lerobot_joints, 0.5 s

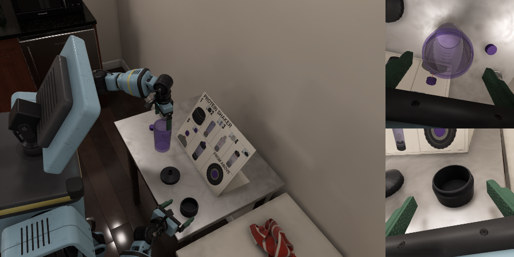R joints 18 34 -49 118 -12 -41 -134, 431 -86 52, 82 42 -39, 46 -89 2, 110. L joints 80 50 -65 92 -101 102 47, 484 319 194, 0 0 -100, -14 99 0, 110. Torso joints 519. Base. Camera 160 -641 1191, 32 62 -72, 92 -37 8
{"right_j1.pos": 17.5, "right_j2.pos": 34.0, "right_j3.pos": -49.5, "right_j4.pos": 118.4, "right_j5.pos": -12.4, "right_j6.pos": -41.2, "right_j7.pos": -134.4, "right_grip.pos": 100, "left_j1.pos": 79.9, "left_j2.pos": 49.5, "left_j3.pos": -64.9, "left_j4.pos": 92.3, "left_j5.pos": -100.5, "left_j6.pos": 102.2, "left_j7.pos": 47.1, "left_grip.pos": 100, "t1.pos": 519.1, "forward.pos": 0.0, "left.pos": 0.0, "turn_left.pos": 0.0}

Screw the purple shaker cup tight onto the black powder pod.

{"right_j1.pos": 21.1, "right_j2.pos": 29.1, "right_j3.pos": -50.6, "right_j4.pos": 107.4, "right_j5.pos": -13.3, "right_j6.pos": -35.7, "right_j7.pos": -133.9, "right_grip.pos": 100, "left_j1.pos": 75.2, "left_j2.pos": 49.5, "left_j3.pos": -66.6, "left_j4.pos": 92.8, "left_j5.pos": -103.5, "left_j6.pos": 97.1, "left_j7.pos": 47.4, "left_grip.pos": 100, "t1.pos": 519.0, "forward.pos": -0.1, "left.pos": 0.0, "turn_left.pos": 0.0}
